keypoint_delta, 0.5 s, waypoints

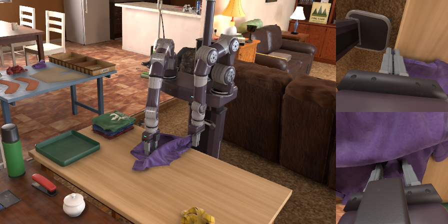R -51 893 1496, 0 100 0, -59 0 -81, 48. L 195 879 1572, 0 100 0, -59 0 -80, 7. Base. Camera 1711, 2 40 91, 100 -5 0

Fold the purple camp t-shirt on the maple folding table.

R500501498494499493505499509 L500500500503500503497500496
